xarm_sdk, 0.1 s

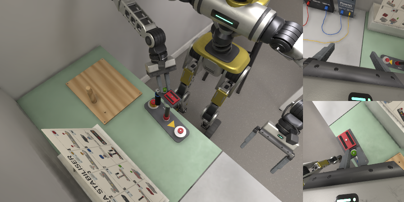R 414 -42 241, 26 48 -84, 88 -48 0, 20. L 428 383 246, 69 -6 -72, -10 -99 -1, 110. Base. Camera 824 224 1004, -38 -31 -87, -64 77 1
right.set_servo_cartesian([413.9, -42.1, 241.0, -179.8, -32.9, 61.1])
right.set_gripper_position(156)
left.set_servo_cartesian([428.4, 383.2, 245.5, -178.8, -43.9, -6.8])
left.set_gripper_position(850)
base.move(0.0, 0.0, 0.0)

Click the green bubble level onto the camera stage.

right.set_servo_cartesian([411.7, -45.5, 245.0, -179.8, -32.9, 61.6])
base.move(-0.2, 0.0, 0.0)
